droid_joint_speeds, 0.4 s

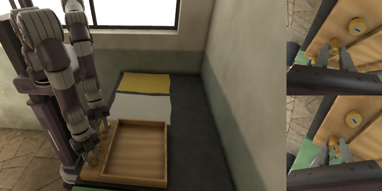R joints 45 31 39 111 1 -15 -1, 288 -419 72, 16 -16 -97, 70 71 0, 29. L joints -64 36 56 59 -12 1 13, 287 -277 74, 21 -41 -89, 90 45 0, 29. Torso joints 805. Base. Camera 542 -785 687, -10 79 -61, 99 11 -2

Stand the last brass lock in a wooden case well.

[-0.01, 0.13, 0.04, -0.10, 0.00, -0.07, 0.01, 0.75, -0.01, 0.06, 0.14, -0.22, -0.05, 0.01, 0.06, 0.75, 0.000, 0.000, 0.000, 0.000]
